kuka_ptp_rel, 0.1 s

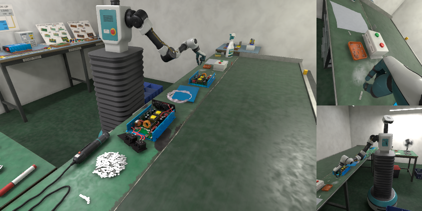R joints 23 32 78 5 -73 44, 515 -529 71, -1 0 -100, 66 -75 -1, 0, tips 15 35 124, 17 55 126, 7 43 69, -10 41 61, -21 40 55. Torso joints 330. Base. Camera -1191 -907 556, 79 38 -48, 43 -90 0

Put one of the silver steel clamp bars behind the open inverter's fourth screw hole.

PTP_REL {A1 2.00, A2 0.04, A3 -0.55, A4 -1.15, A5 -3.00, A6 2.51}
